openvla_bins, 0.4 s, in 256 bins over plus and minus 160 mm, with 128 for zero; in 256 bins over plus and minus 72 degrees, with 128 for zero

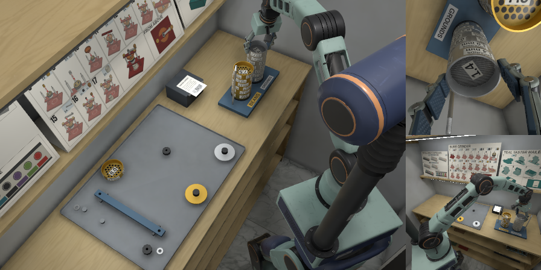R 220 -354 1571, -7 37 92, -97 20 -15, 79. Base. Camera 1252, 0 -59 -81

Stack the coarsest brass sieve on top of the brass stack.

128 128 128 128 128 128 168 128 128 128
